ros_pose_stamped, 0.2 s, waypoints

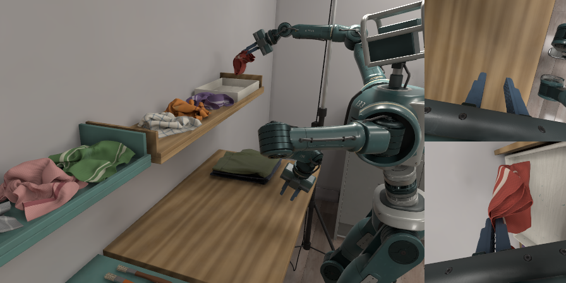R 658 -367 1349, 86 11 -50, -50 -6 -87, 4. L 323 77 887, 35 -25 -90, -93 1 -37, 31. Base. Camera 119 1266 1509, 37 -87 -33, -92 -40 1
right_pose: {position: {x: 0.6583, y: -0.3671, z: 1.3488}, orientation: {x: -0.648, y: 0.574, z: -0.328, w: 0.378}}
right_gripper: {position: 0.0041}
left_pose: {position: {x: 0.3229, y: 0.0767, z: 0.8867}, orientation: {x: -0.669, y: 0.709, z: -0.219, w: 0.044}}
left_gripper: {position: 0.0313}
base: {forward: 0.0000, left: 0.0000, turn_left: 0.000}

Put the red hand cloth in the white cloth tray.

right_pose: {position: {x: 0.6858, y: -0.3672, z: 1.3400}, orientation: {x: -0.649, y: 0.578, z: -0.328, w: 0.372}}
right_gripper: {position: 0.0000}
left_pose: {position: {x: 0.3230, y: 0.0767, z: 0.8867}, orientation: {x: -0.669, y: 0.709, z: -0.219, w: 0.044}}
base: {forward: 0.0000, left: 0.0002, turn_left: 0.000}
